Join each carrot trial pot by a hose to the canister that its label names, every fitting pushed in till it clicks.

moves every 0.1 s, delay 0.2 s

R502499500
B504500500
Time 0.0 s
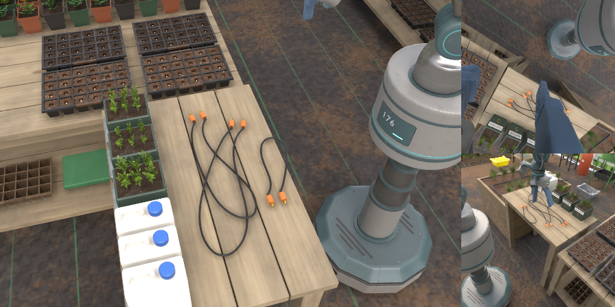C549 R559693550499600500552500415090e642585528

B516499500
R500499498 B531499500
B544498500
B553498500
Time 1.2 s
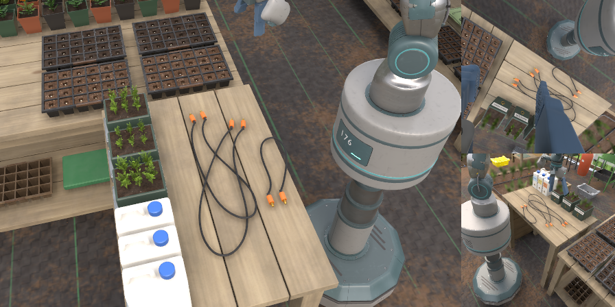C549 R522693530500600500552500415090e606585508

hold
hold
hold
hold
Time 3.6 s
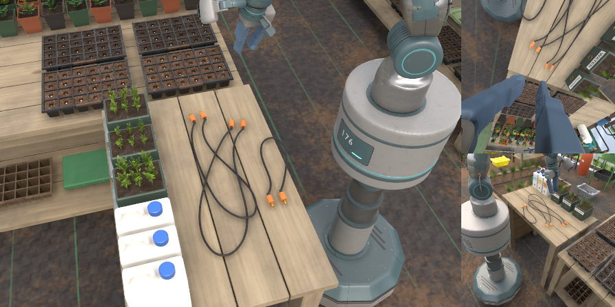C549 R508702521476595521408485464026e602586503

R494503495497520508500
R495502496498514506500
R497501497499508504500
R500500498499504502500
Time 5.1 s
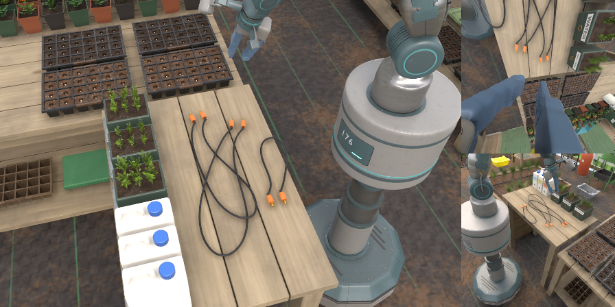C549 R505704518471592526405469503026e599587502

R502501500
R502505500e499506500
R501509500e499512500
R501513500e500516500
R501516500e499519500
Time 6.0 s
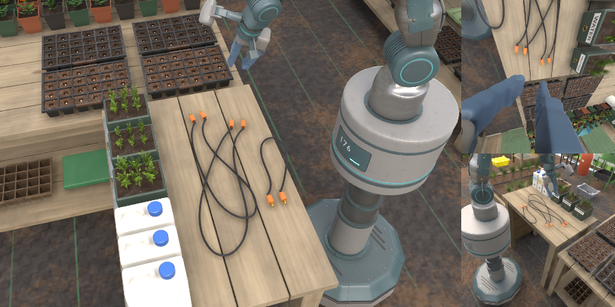C549 R504713518471592526405469503026e599595502

R502518500e500521500
R502518499e500521500
R502519499e499521500
R501520500e498521500
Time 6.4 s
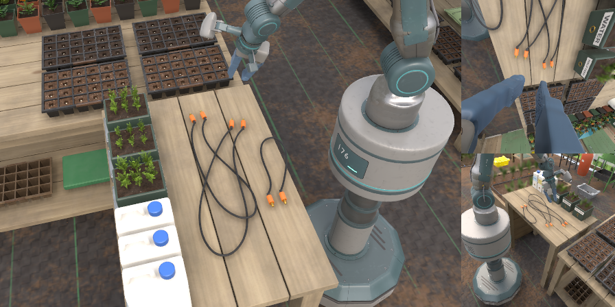C549 R505724518471592526405469503026e598607502

R501519500e499521500
R501519500e499521500
R502518499e500521500
R502519500e499521500
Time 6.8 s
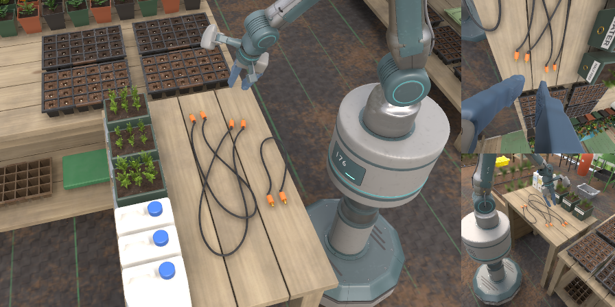C549 R504732518471592526405469503026e598614502

R501519500e499521500
R501520500e499521500
R502520499e499521500
R502518499e500520500
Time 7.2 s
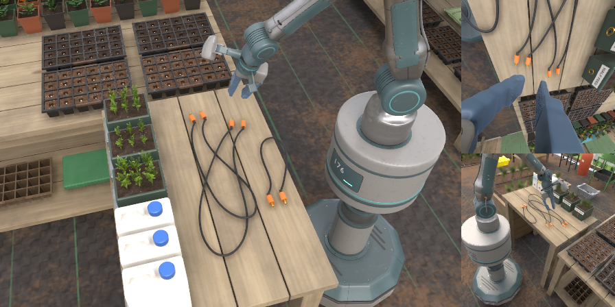C549 R505741518471592526405469503026e598623502

R501518500e499520500
R501518500e499520500
R501518500e499520500
R501517500e500520500
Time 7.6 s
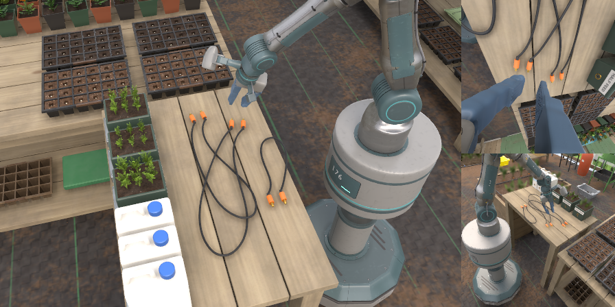C549 R505750518471592526405469503026e598632502

R502519500e499521500
R502519499e499521500
R501519499e499521499
R501519500e499521500
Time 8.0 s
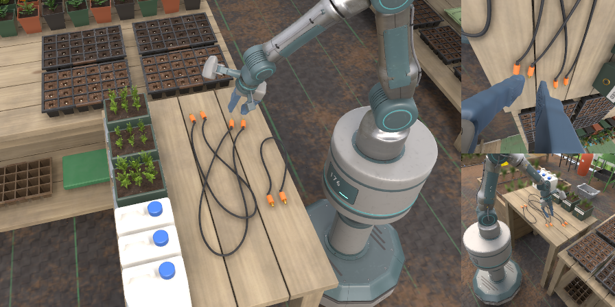C549 R505759518471592526405469503026e598641502

R501517500e500520500
R501513500e503519500
R502508499e503514500
R502504499e500507500
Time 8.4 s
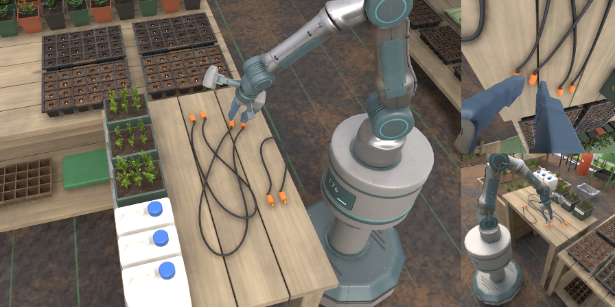C549 R505768518471592526405469503026e598650502

hold
hold
hold
hold
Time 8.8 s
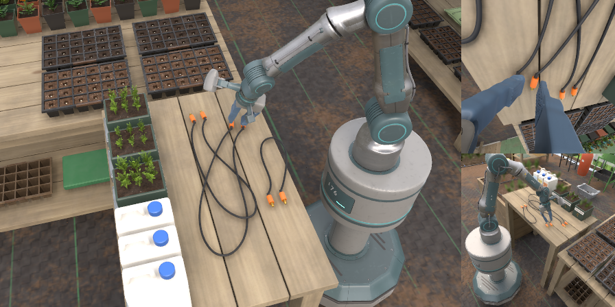C549 R505770518471592526405469503026e599653502

R498505501501500500495
R496511503502500500500
R494515504502500500500
R495516504502500501500
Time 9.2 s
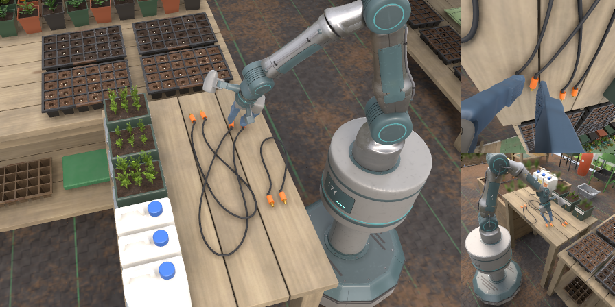C549 R504772518471592526405469503025e598654502

R496513504
R498510503500500500496
R500506503
R501504502
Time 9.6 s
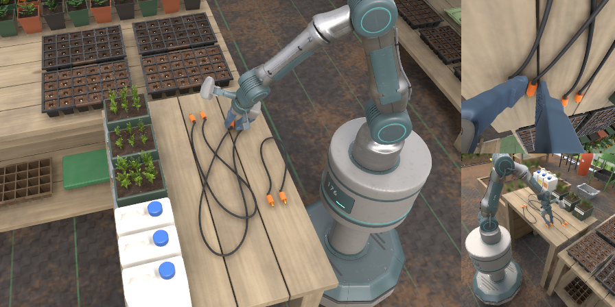C549 R501779520471591528405469502017e591656502

hold
R501501500501501501484
hold
R501500500500500500500
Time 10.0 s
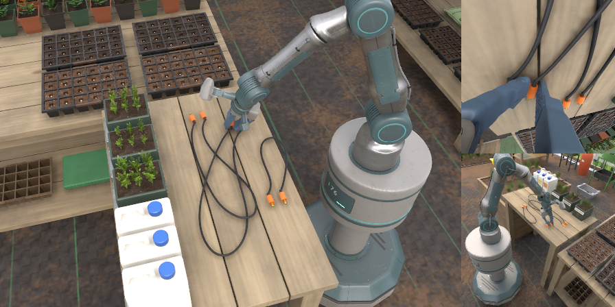C549 R501781521471591529405469503013e589656502

hold
hold
hold
R501497500
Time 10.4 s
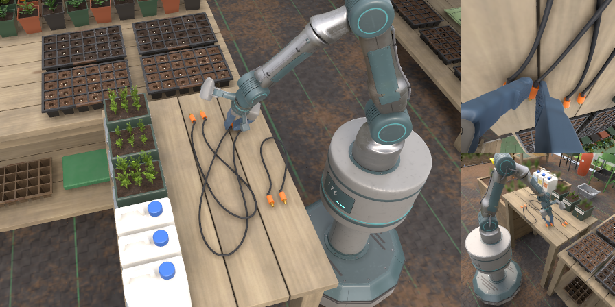C549 R501781521471591528405469503012e590656502

R501492500
R501480499500499500500
R502469499500498499500
R502459499499495498500
R502454499499493498500
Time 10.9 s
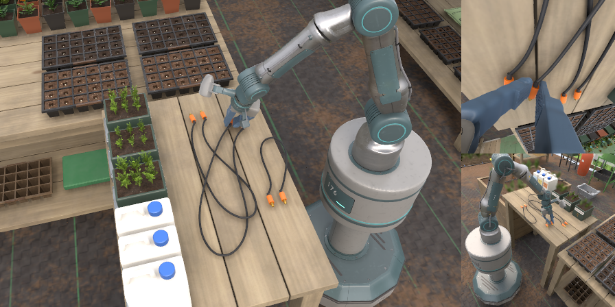C549 R501775521471591528405469502012e592656502

R502451499499491498500
R501451498498490497500
R501452495498488497500
R501454490498487498500
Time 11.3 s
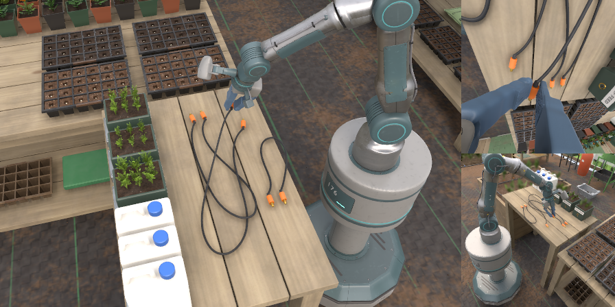C549 R501755521471593524404472491012e604652502

R501462478497486499500
R501473466497485500500
R500487457497484501500
R500497452496484501500
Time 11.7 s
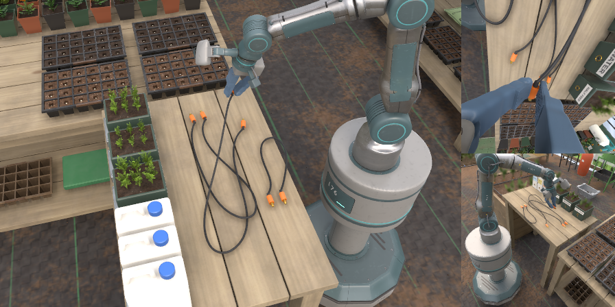C549 R501737514469594515407474472012e612651502

R500503450496483501500
R500505450497482502500
R501505450498482503500
R501505451498482503500
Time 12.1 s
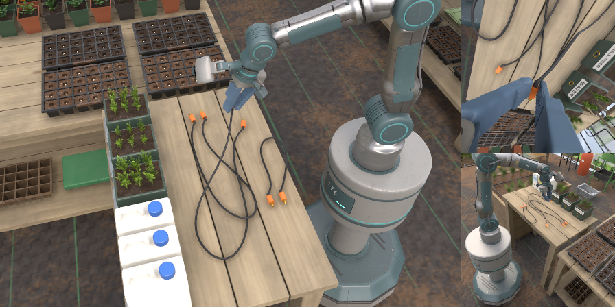C549 R501737490465594502419471448012e614650500

R501505451499482503500
R500506451500482502500
R500506451500482501500
R501506452501482501500
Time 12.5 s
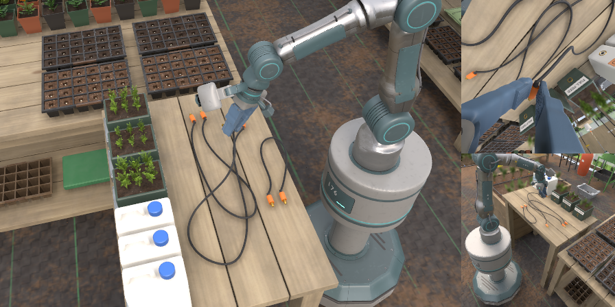C549 R501739469463592492437468429012e612651498

R502505452502482500500
R501505451501482500500
R501505452501482499500
R501505452501483498500
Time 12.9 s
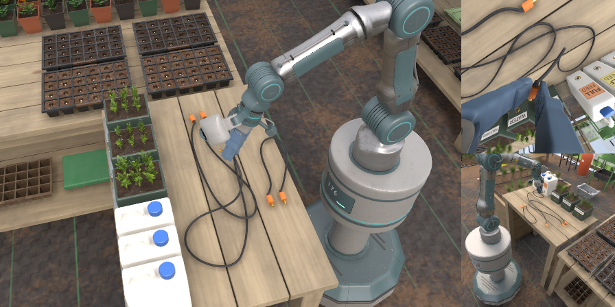C549 R501741450465593486456471415012e608652495

R501505452500483498500
R501505452499483499500
R502505452499483499500
R502505452498484499500
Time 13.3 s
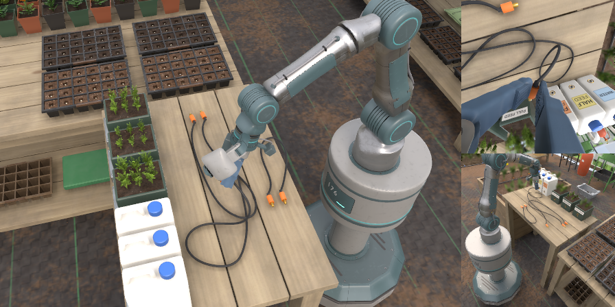C549 R501745426473594479482473405012e597655485

R501506452497485500500
R500508454497486501500
R497516458497487501500
R494525464497488501500
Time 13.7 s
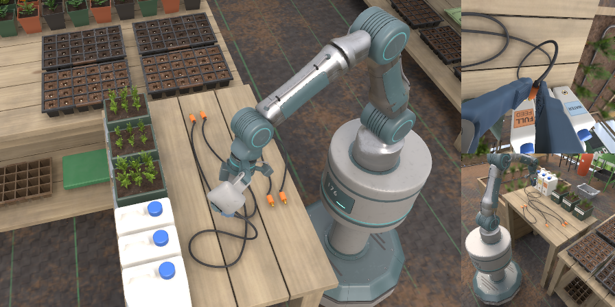C549 R501747407478594472502472404012e591659478

R490534475497489502500
R488539486497490502500
R486538494497492502500
R486533497498494502500
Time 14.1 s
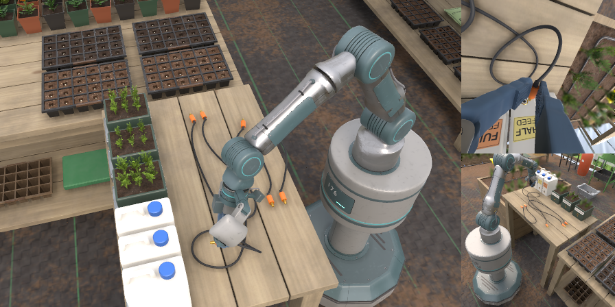C549 R498760393482592466520469407012e582665469

R485521498499497502500
R485509497
R487501497
R491499498
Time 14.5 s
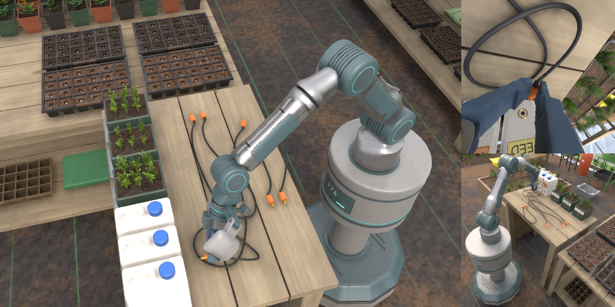C549 R491772391483591463528468409012e574672465

R495499499
R497499500
hold
R500498501
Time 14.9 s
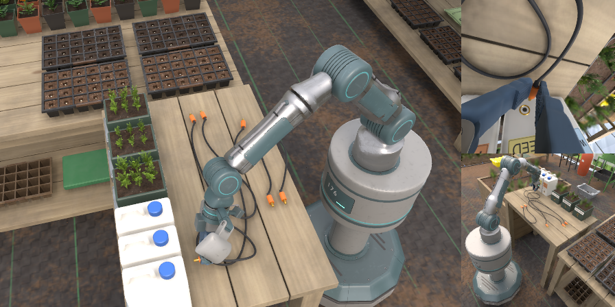C549 R487773390482591463528468409012e571675464

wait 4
R500499502
hold
hold
hold
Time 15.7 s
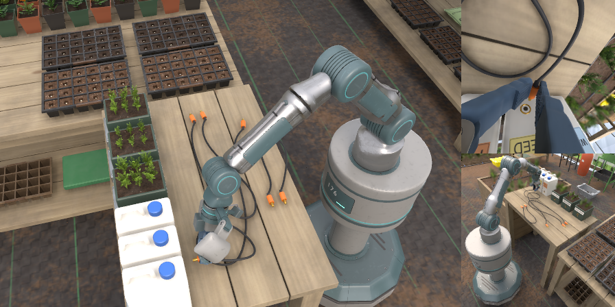C549 R487773390482591463528468409012e571675464

R498498501
R495498501499500501500
R492498500
R491497500499499502500
R492498500499499502500
